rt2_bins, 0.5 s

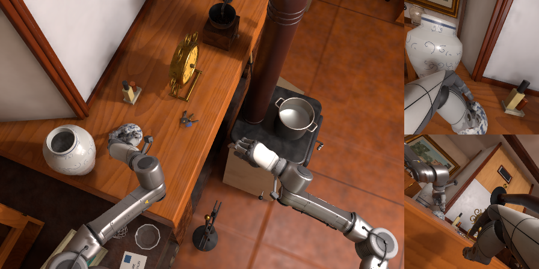R 585 302 1362, 14 81 -57, 10 56 82, 16, tips 15 28 134, 16 74 135, 7 47 80, -11 43 71. L 490 660 1401, 72 26 -64, 34 -94 0, 21, tips 14 -24 134, 16 -77 136, 7 -46 79, -11 -43 71. Camera 129 243 2596, 35 14 -93, 38 -93 1

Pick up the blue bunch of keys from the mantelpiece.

0 128 128 128 128 128 128 215 128 128 128 128 128 128 128 128 128 128 128 128 147 82 160 126 131 122 226 128 123 128 128 132 127 128 128 128 128 128 128
